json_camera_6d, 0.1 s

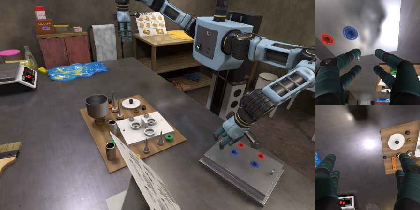R -182 -372 1047, -3 85 53, 34 51 -79, 112, tips 19 -66 131, 19 66 131, -19 66 131, -19 -66 131. L 247 132 708, -17 61 77, -88 25 -39, 25, tips 18 21 131, 19 -20 131, -19 -20 131, -19 20 131. Base. Camera 578, 4 -85 -53
{"right": {"position": [-0.182, -0.372, 1.047], "rotation": [0.942, -0.150, 0.302, 0.335, 0.510, -0.792], "gripper": 0.112, "thumb": [0.019, -0.066, 0.131], "index": [0.019, 0.066, 0.131], "middle": [-0.019, 0.066, 0.131], "ring": [-0.019, -0.066, 0.131]}, "left": {"position": [0.247, 0.132, 0.708], "rotation": [0.435, 0.751, -0.496, -0.884, 0.252, -0.394], "gripper": 0.025, "thumb": [0.018, 0.021, 0.131], "index": [0.019, -0.020, 0.131], "middle": [-0.019, -0.020, 0.131], "ring": [-0.019, 0.020, 0.131]}, "base": [0.000, 0.000, 0.000]}

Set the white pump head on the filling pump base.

{"right": {"position": [-0.182, -0.372, 1.047], "rotation": [0.941, -0.149, 0.302, 0.335, 0.510, -0.792], "gripper": 0.112, "thumb": [0.019, -0.066, 0.131], "index": [0.019, 0.066, 0.131], "middle": [-0.019, 0.066, 0.131], "ring": [-0.019, -0.066, 0.131]}, "left": {"position": [0.189, 0.113, 0.734], "rotation": [0.436, 0.717, -0.543, -0.887, 0.242, -0.393], "gripper": 0.025, "thumb": [0.018, 0.021, 0.131], "index": [0.019, -0.021, 0.131], "middle": [-0.019, -0.020, 0.131], "ring": [-0.019, 0.020, 0.131]}, "base": [0.000, 0.000, 0.000]}
